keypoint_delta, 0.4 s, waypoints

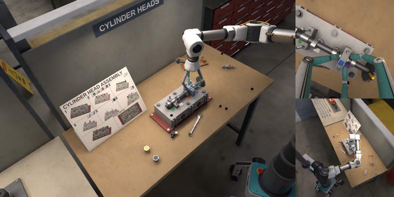R 148 979 936, -3 100 -1, 79 3 61, 37, tips 0 -25 200, 21 13 199, -22 12 199. Base. Camera 1952, -8 75 66, 99 10 0

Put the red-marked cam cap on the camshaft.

R521468521506499501495499500t500500500i500500500m500500500 B500500500
